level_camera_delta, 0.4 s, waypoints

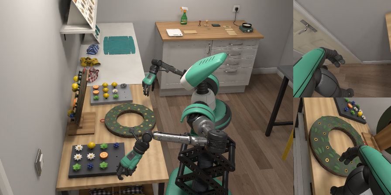R 48 1134 1768, -1 100 0, -54 -1 -84, 62, tips 15 8 124, 24 85 126, 6 85 125, -10 40 66, -22 39 60. L -70 1086 957, -1 100 -1, 78 1 62, 62, tips 15 -9 124, 24 -85 126, 6 -86 125, -10 -40 66, -21 -39 60. Base. Camera 1271, 1 56 83, 100 -2 0

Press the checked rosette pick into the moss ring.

R496503505500504499499t500500500i500500500m500500500l500500500 L501500500500500500499t500500500i500500500m500500500r500500500l501500500 B500500500
